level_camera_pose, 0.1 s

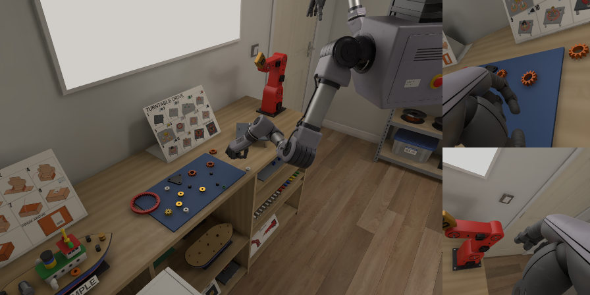R 462 247 1570, 0 100 0, -18 0 98, 96, tips 15 -12 123, 26 105 124, 5 106 125, -16 106 122, -40 102 103. L 75 814 1152, -1 100 2, 100 1 2, 10, tips 15 -29 108, 22 -64 110, 5 -43 74, -11 -40 66, -27 -38 59. Base. Camera 891, 0 54 84, 100 0 0
R615562642500600500482500598096t500500500i500500500m500500500r500500500l500500500 L519703538499600502600501502010t500500500i500500500m500500500r500500500l500500500 B500500500

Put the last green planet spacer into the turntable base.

L512708523499600501599501517010r500500499
